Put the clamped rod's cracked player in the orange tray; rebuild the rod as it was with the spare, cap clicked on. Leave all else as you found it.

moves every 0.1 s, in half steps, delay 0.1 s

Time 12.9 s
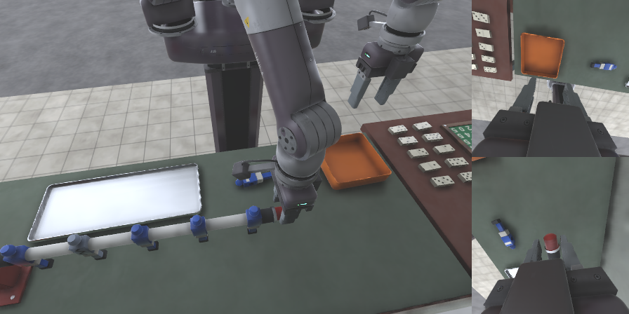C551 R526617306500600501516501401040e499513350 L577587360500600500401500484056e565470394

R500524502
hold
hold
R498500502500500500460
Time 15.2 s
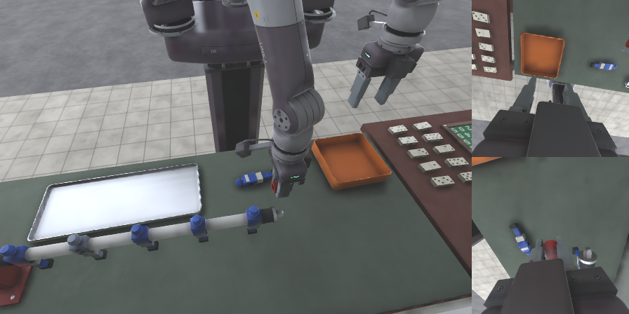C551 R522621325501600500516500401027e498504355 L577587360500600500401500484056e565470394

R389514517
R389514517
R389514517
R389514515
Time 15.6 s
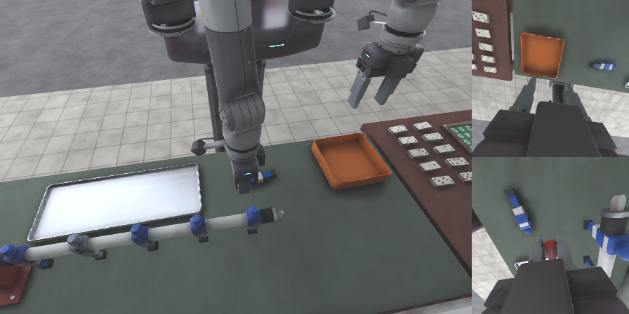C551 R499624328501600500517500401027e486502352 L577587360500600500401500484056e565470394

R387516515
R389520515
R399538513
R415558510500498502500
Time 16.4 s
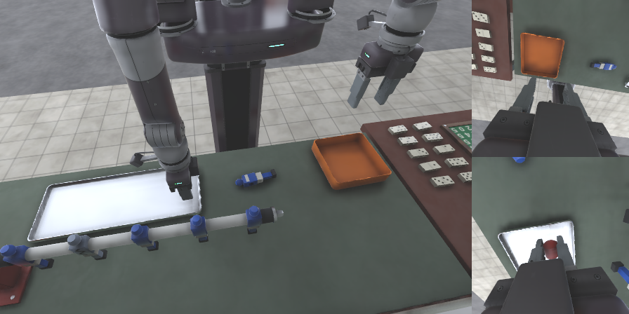C551 R467642332500600501518501402027e465516343 L577587360500600500401500484056e565470394

R498516500
hold
R500502500
hold
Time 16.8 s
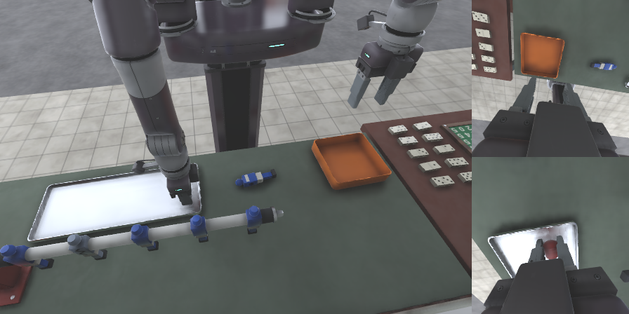C551 R466645332500600500518500402027e465518343 L577587360500600500401500484056e565470394

hold
R500504500
R500506500
R500506502
R500506502
R500508502
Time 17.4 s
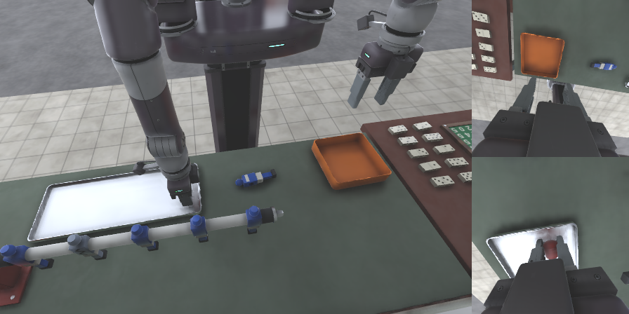C551 R467646332500600500518500402027e465519342 L577587360500600500401500484056e565470394

R500508502
R498508502
R500502502
hold
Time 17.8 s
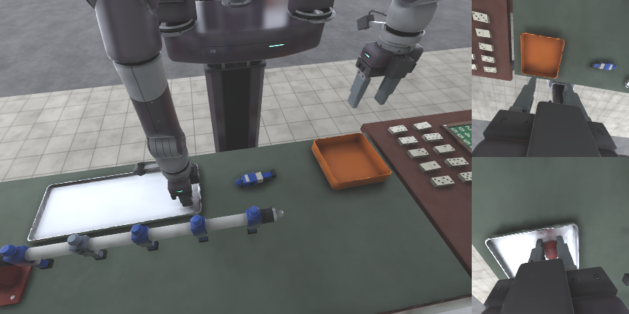C551 R467646331500600500518500402027e465520342 L577587360500600500401500484056e565470394

hold
hold
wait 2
R498502502500500500515
hold
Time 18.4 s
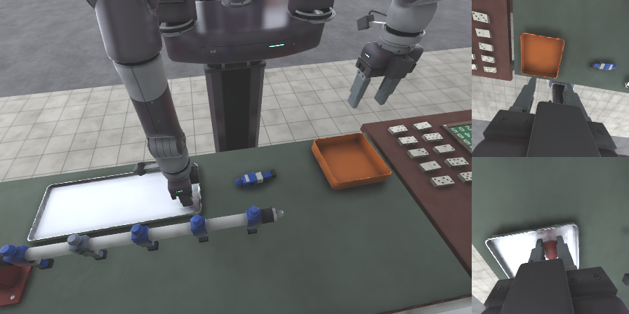C551 R467646332500600500518500402027e465520342 L577587360500600500401500484056e565470394

hold
hold
R500494500
R500480500
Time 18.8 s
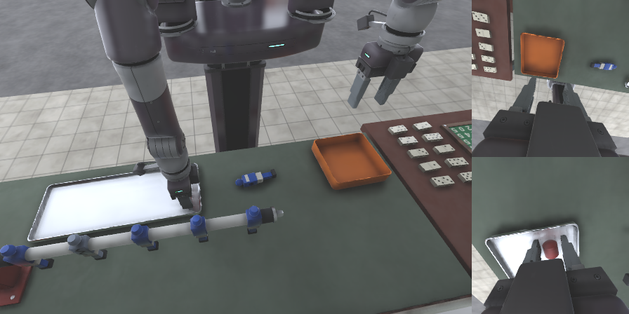C551 R466646332500600500518500402042e465519342 L577587360500600500401500484056e565470394

R502458502
R504430500
R516414497500500500512
R541416489
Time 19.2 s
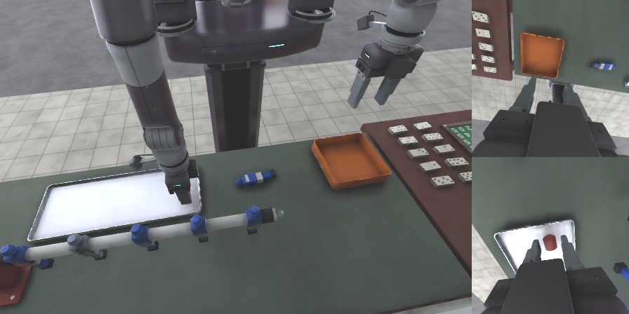C551 R467638331500600500518500402042e465511345 L577587360500600500401500484056e565470394

R566428478
R584442473
R592450470
R594452470502502498500
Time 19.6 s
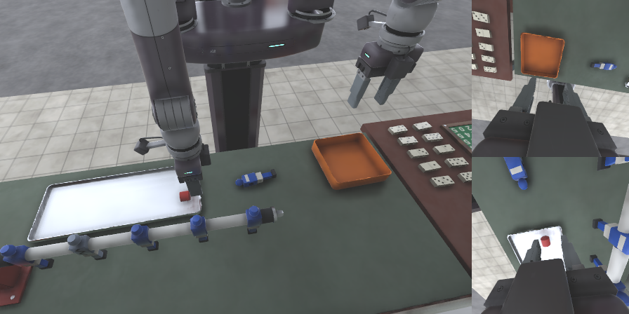C551 R481621327499600500518500402042e476498352 L577587360500600500401500484056e565470394

R594452470
R594452470
R594452468
R594452468
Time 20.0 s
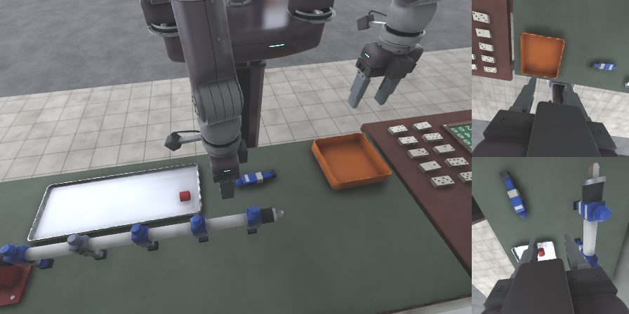C551 R498612321500600500517500401054e484495355 L577587360500600500401500484056e565470394

R591458462
R581470449
R564484444
R539498450
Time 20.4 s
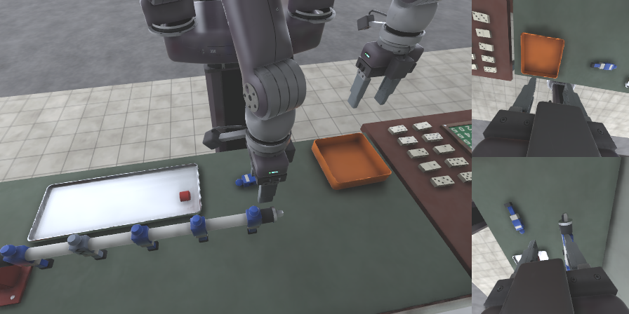C551 R518603311500600501517501401054e494499354 L577587360500600500401500484056e565470394

R516508465498502498500
hold
hold
R500500502
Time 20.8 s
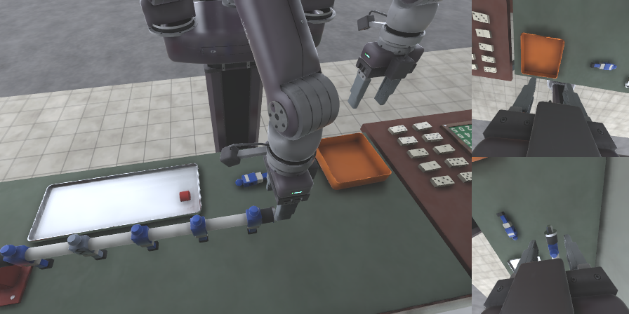C551 R522604305500600500516500401054e495502352 L577587360500600500401500484056e565470394

hold
hold
hold
R498516502500500500492
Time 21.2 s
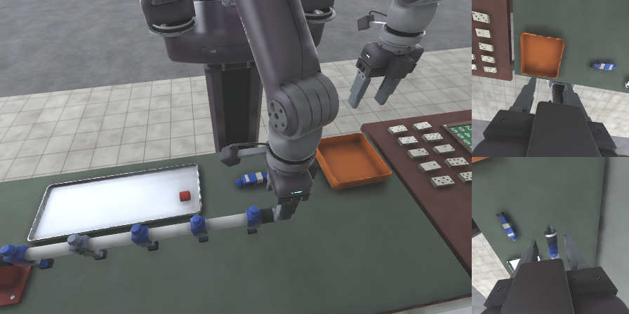C551 R522604305500600500516500401054e495502352 L577587360500600500401500484056e565470394

R500534502
R500558502
R502572502
R500566502
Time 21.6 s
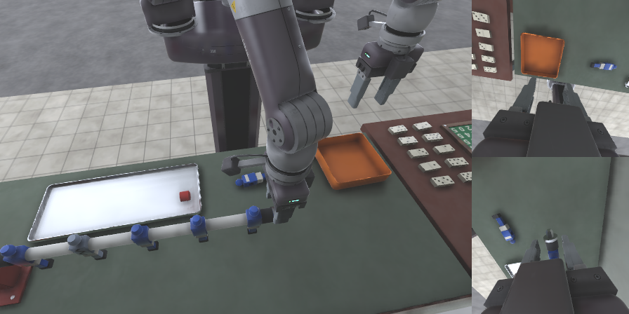C551 R522614305500600501516501401046e496510350 L577587360500600500401500484056e565470394

R502546502
R500522502
R500508502
hold
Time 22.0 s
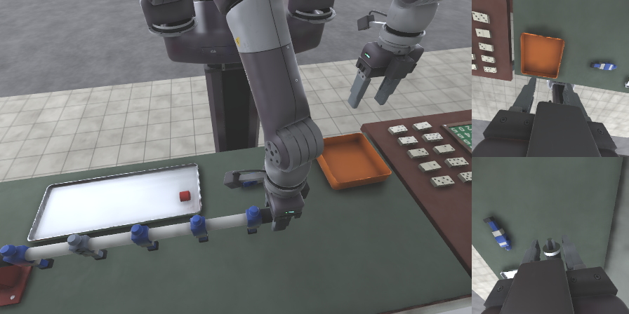C551 R522620306500600500516500401046e497514349 L577587360500600500401500484056e565470394

R498500502500500500482
hold
hold
hold
R500500502500500500493
R500500502500500500504
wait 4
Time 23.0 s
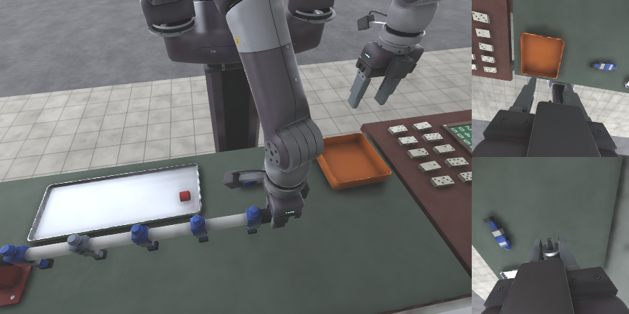C551 R522620306500600500516500401033e497514349 L577587360500600500401500484056e565470394

R508502503
R522502505
R542500509
R555500514
R552500529
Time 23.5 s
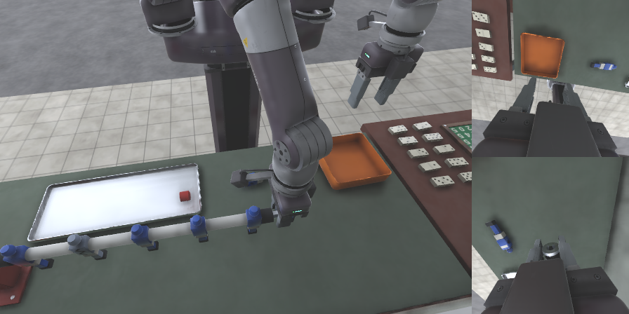C551 R528620307500600500516500401033e501516350 L577587360500600500401500484056e565470394

R537502547
R498502568
R455504579
R417508567
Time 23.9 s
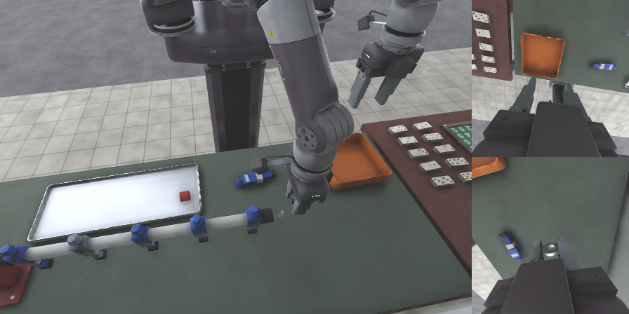C551 R532620317500600500516500401033e503509355 L577587360500600500401500484056e565470394

R395512541
R384514523
R381514514500498502500
R381514512
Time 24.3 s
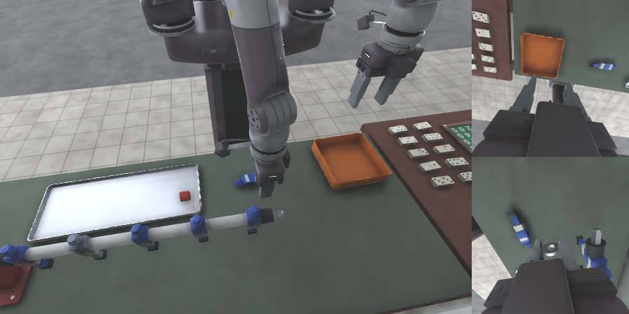C551 R514622325501600500516500401033e495504355 L577587360500600500401500484056e565470394

R381516514
R381516514
R379514514
R379514512
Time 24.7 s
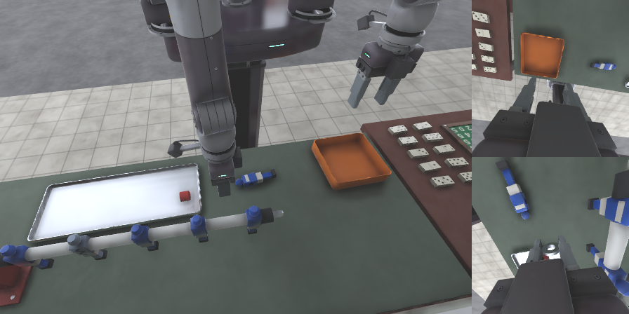C551 R487625328501600500517500401033e477502350 L577587360500600500401500484056e565470394

R381518512
R387534513
R399552509
R430572503
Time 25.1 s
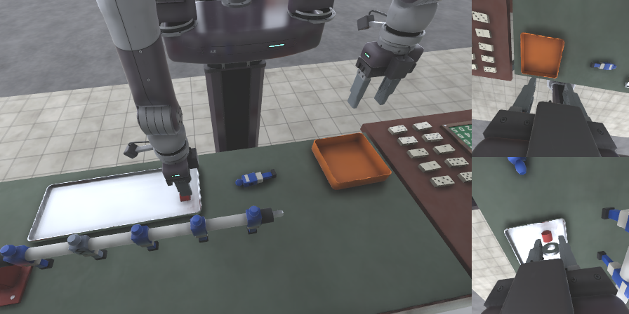C551 R467629330501600500517500401033e464504348 L577587360500600500401500484056e565470394

R460582499500498502500
R482568499
R490544499
R496520502
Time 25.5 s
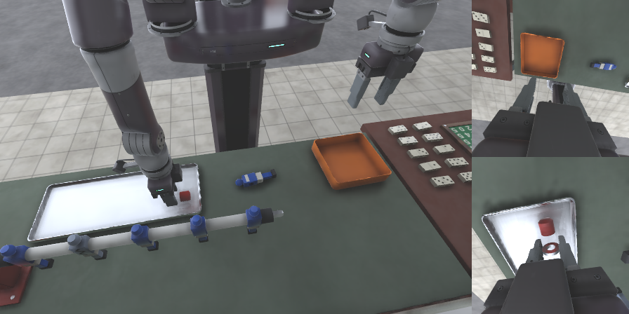C551 R457643330500600501518501402033e457517344 L577587360500600500401500484056e565470394

hold
hold
hold
hold
R500502500500500500515
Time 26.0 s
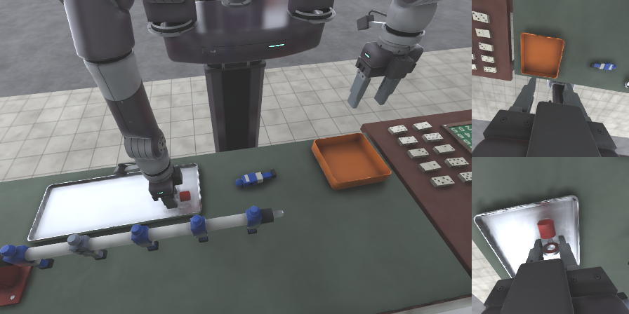C551 R456645330500600500518500402033e456519343 L577587360500600500401500484056e565470394

hold
hold
hold
R500498502
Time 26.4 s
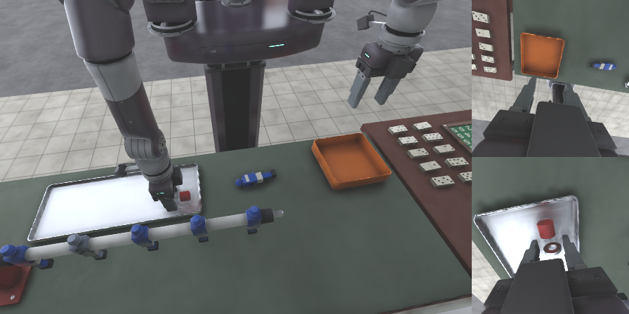C551 R456646330500600500518500402048e456519343 L577587360500600500401500484056e565470394

R500484502
R500464502
R504434500
R512412497500500500503
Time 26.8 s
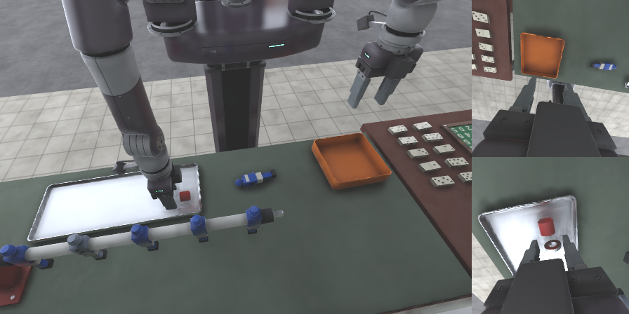C551 R456642330500600500518500402048e456516344 L577587360500600500401500484056e565470394

R541414491
R571428483
R592442476
R600450472
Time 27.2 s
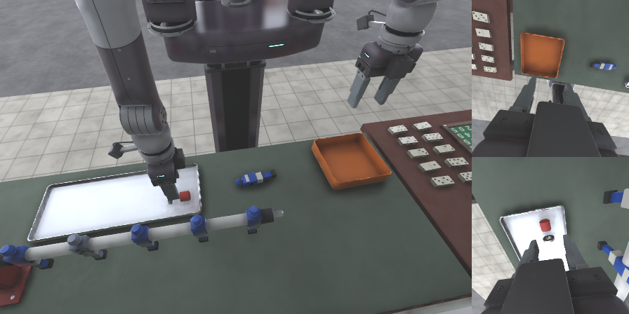C551 R466623327500600500518500402051e466499350 L577587360500600500401500484056e565470394

R602454473
R604454473500502498500
R604454475
R604456473
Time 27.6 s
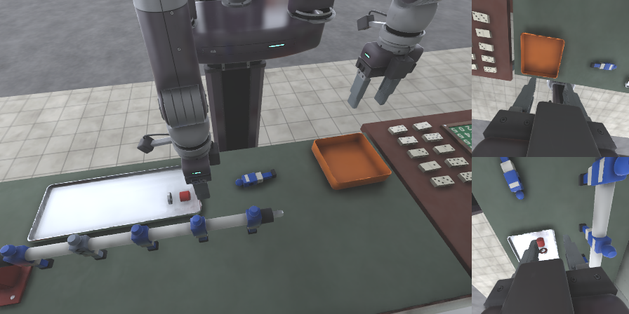C551 R484615322499600500517500401051e476495353 L577587360500600500401500484056e565470394

R602456471
R602456469
R595466458
R582480445
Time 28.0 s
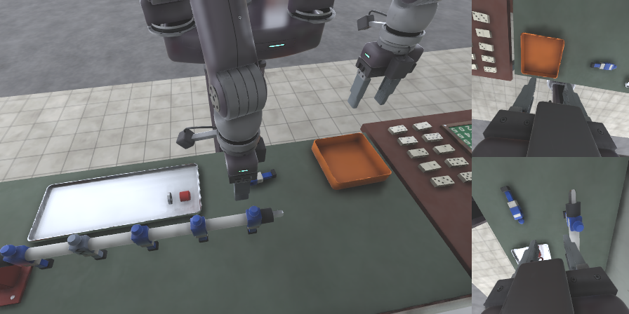C551 R505605316499600500517500401051e487494356 L577587360500600500401500484056e565470394

R554496447
R527506458
R508506476
R501504492
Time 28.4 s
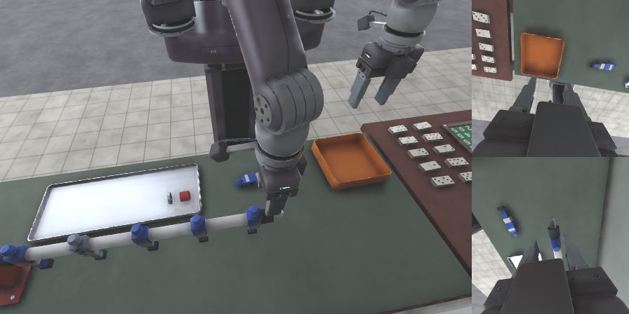C551 R518603306499600501517501401051e492501353 L577587360500600500401500484056e565470394

hold
hold
hold
R500514502500502500492
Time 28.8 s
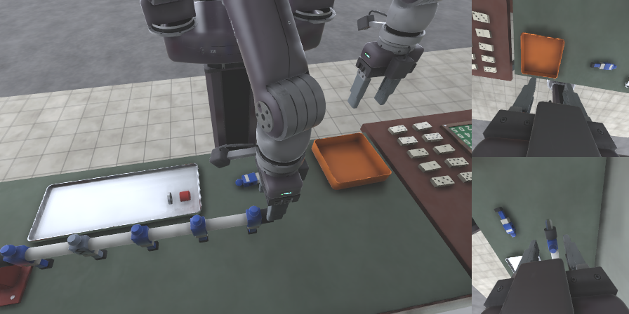C551 R518604305500600500517500401051e493502352 L577587360500600500401500484056e565470394

R500532502
R498558502500500500500
R498572500
R498566500
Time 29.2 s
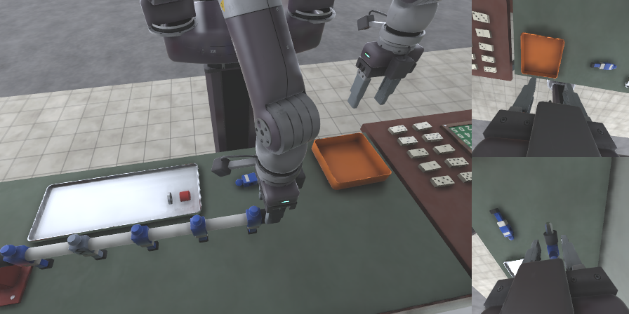C551 R518614305500600501516501401043e494509349 L577587360500600500401500484056e565470394

R498546502
R498522502
hold
hold
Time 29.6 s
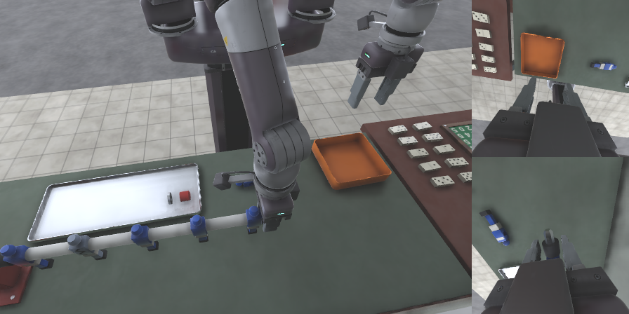C551 R518620305500600500516500401043e494513348 L577587360500600500401500484056e565470394

R500500502500500500482
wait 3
R500502502500500500493
R500502502500500500504
hold
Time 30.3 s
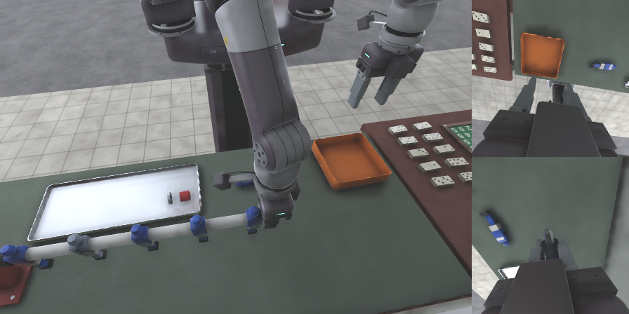C551 R518620305500600500516501401030e494513348 L577587360500600500401500484056e565470394

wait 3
R516500505
R538500508
R567500512
R587500518
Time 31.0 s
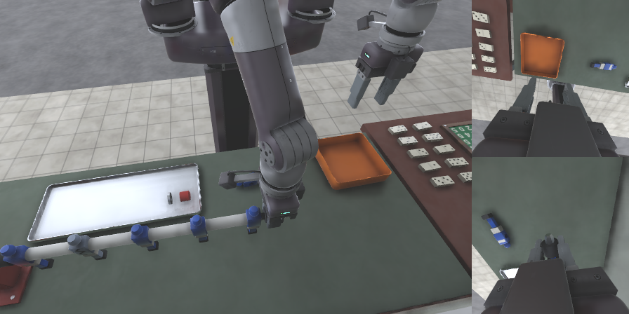C551 R523620306499600501516501401030e499515349 L577587360500600500401500484056e565470394

R576500533
R547500549
R500502568
R457504577500500498500
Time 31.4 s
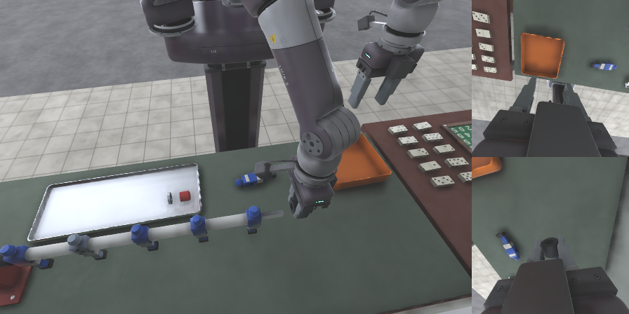C551 R536620312499600500516500401030e505516353 L577587360500600500401500484056e565470394

R418508563
R395510537
R385512519
R381514510
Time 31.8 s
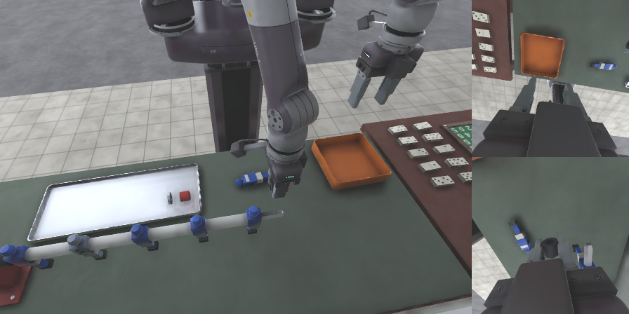C551 R519621324501600500516500401030e496504355 L577587360500600500401500484056e565470394

R381514510500498502500e439482476 Le500500502
R381514510
R381514508
R379514508
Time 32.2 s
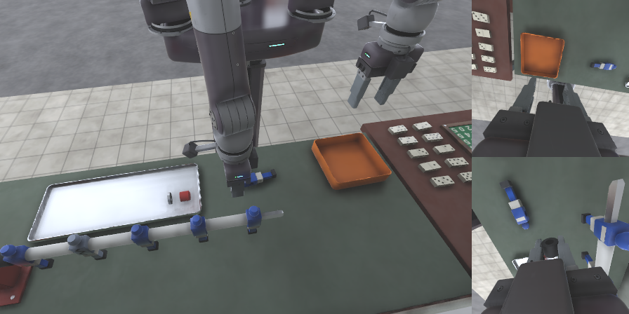C551 R495624326501600500517500401030e482502351 L577587360500600500401500484056e565470394

R381514508
R381514510
R379514510
R381518508
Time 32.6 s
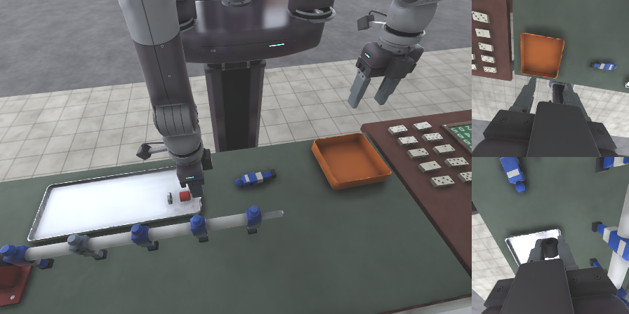C551 R471626328501600500517500401030e465502348 L577587360500600500401500484056e565470394

R389532507
R401552506
R430572503
R460582501
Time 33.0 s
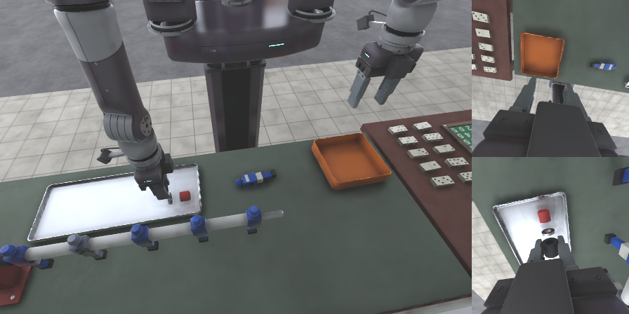C551 R452632328501600500517500401030e453507346 L577587360500600500401500484056e565470394

R482566499
R492542499
R496520500
hold
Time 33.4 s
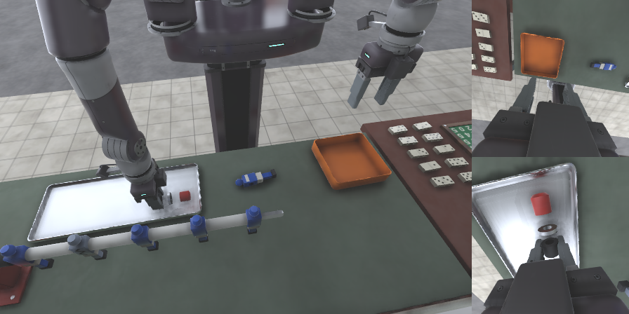C551 R447645328501600500517500401030e448520343 L577587360500600500401500484056e565470394

hold
R500502502500500502515
hold
hold
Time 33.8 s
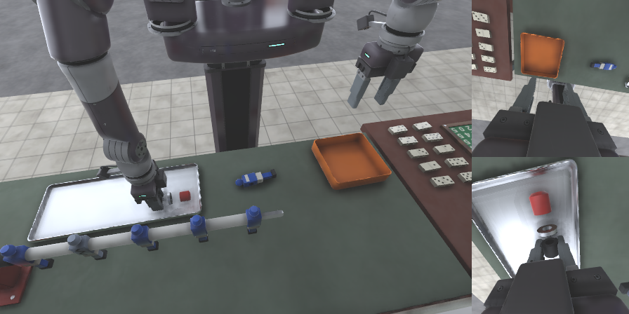C551 R447646328500600500517500401032e449520343 L577587360500600500401500484056e565470394

R500500500
R500498500
R500482500
R502462502
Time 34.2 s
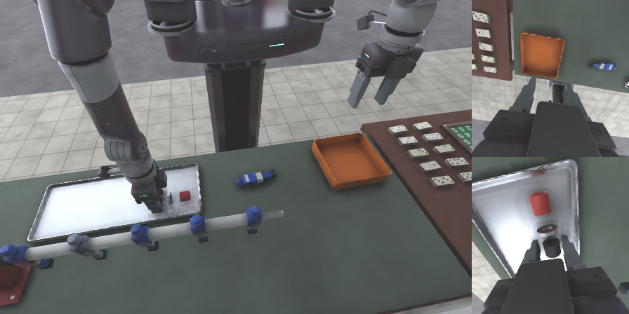C551 R447645328500600500517500401045e449518343 L577587360500600500401500484056e565470394

R506432500
R516412497
R545414489
R575430483
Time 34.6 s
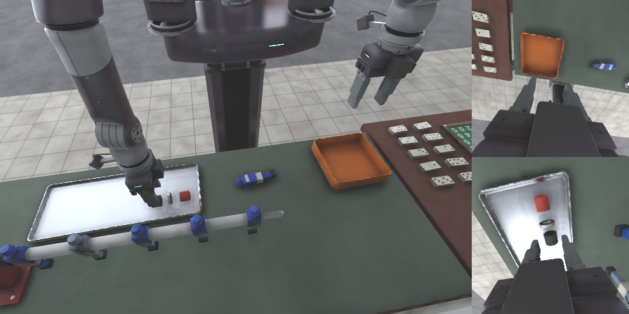C551 R448633328500600500517500401045e451508346 L576587360500600500401500484056e565470394

R596444478
R602452475
R604454475
R606454473500500496500
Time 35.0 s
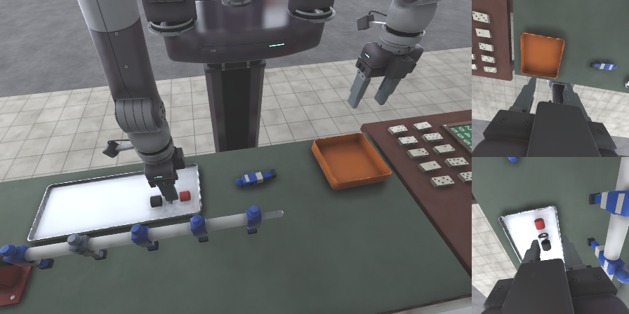C551 R468619323499600500517500401045e468496351 L577587360500600500401500484056e565470394

R606456473
R606456473
R606454473
R604456471
